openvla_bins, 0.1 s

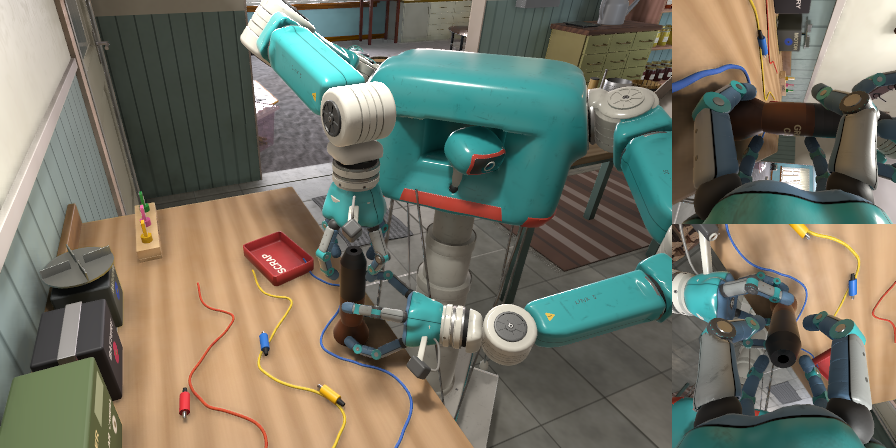R 24 54 630, -1 85 52, -65 -40 65, 57, tips 0 -36 123, 35 0 123, 0 35 123, -35 0 123. L 33 130 672, -95 -10 30, -27 -24 -93, 79, tips 0 46 123, 46 0 123, 0 -46 123, -46 0 123. Base. Camera 521, 1 -85 -53

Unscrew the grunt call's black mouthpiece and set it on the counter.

128 128 128 128 128 128 117 128 128 128 128 128 128 128 128 128 128 128 128 128 128 128 128 128 128 140 128 128 128 128 128 128 128 128 128 128 128 128 128 128 128
